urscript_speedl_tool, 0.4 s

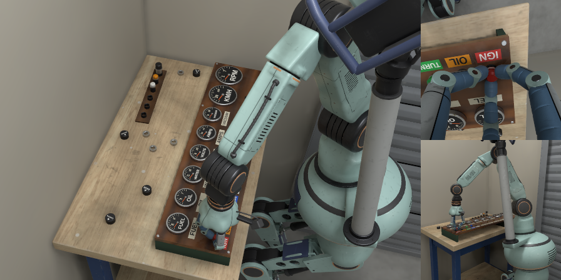R 67 1004 564, 0 100 -2, -79 -1 -61, 10, tips 0 -12 145, 12 7 145, -11 6 146. Camera 1084, 4 75 66, 100 -5 0

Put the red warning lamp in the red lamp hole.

speedl(in_tool([0.000, -0.001, 0.048, -0.01, 0.00, 0.00]), a=5)
rq_move(204)
set_thumb([0.000, 0.000, 0.000])
set_index([0.002, 0.000, 0.002])
set_middle([0.000, 0.003, 0.000])
